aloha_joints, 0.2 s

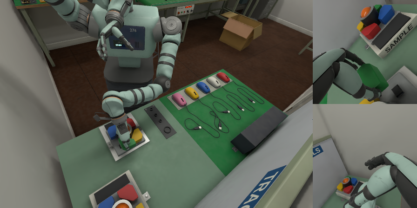R joints 140 45 -90 131 109 -111 -134, 380 2 461, 68 51 -53, 60 -80 0, 81, tips 13 -10 103, 18 89 104, 3 90 105. L joints 56 1 -37 71 44 -126 119, 551 9 114, 0 0 -100, -86 -51 0, 38, tips 12 -6 104, 13 -74 106, 6 -38 53. Torso joints 358. Base. Camera 824 80 742, -62 11 -78, 5 99 9
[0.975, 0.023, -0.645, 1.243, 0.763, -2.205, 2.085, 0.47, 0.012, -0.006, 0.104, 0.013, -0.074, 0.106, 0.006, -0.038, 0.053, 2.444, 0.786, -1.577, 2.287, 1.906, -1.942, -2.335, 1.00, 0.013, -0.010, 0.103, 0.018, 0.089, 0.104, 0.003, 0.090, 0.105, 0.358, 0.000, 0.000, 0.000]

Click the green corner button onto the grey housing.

[1.007, -0.016, -0.729, 1.165, 0.776, -2.156, 2.149, 0.28, 0.014, -0.018, 0.105, 0.014, -0.063, 0.106, 0.006, -0.038, 0.053, 2.442, 0.783, -1.578, 2.286, 1.904, -1.942, -2.334, 1.00, 0.013, -0.010, 0.103, 0.018, 0.089, 0.104, 0.003, 0.090, 0.105, 0.358, 0.000, 0.000, 0.000]
